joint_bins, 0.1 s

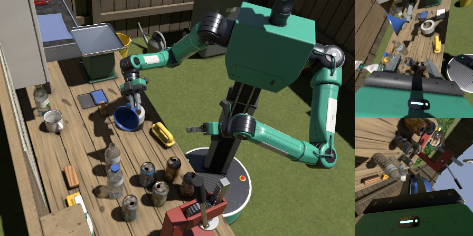R joints -28 26 45 125 86 -71 -4, 398 -460 281, 74 47 -49, -10 79 60, 16. L joints 57 11 -62 100 -97 66 -65, 482 -179 360, -17 -77 -61, -71 53 -47, 70. Torso joints 885. Camera 1306 -132 1259, -68 -11 -72, -29 95 14

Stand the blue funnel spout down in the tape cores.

126 124 124 130 126 130 111 24 126 118 125 115 131 129 109 151 128
